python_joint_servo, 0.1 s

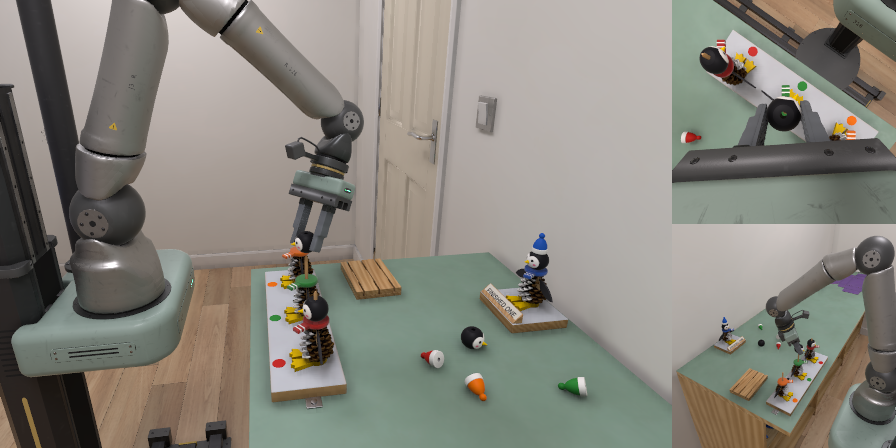R joints 10 13 14 120 -19 70 -25, 375 -43 172, -34 -28 -90, -64 77 0, 38. Torso joints 481. Base. Camera 303 -783 485, 16 92 -35, 99 -17 0
arm.servo_j([0.170, 0.234, 0.242, 2.098, -0.331, 1.215, -0.437])
arm.gripper.move(0.038)
torso.move(0.481)
base.move(0.000, 0.000, 0.000)

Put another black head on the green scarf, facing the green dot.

arm.servo_j([0.167, 0.243, 0.241, 2.099, -0.333, 1.215, -0.430])
arm.gripper.move(0.033)
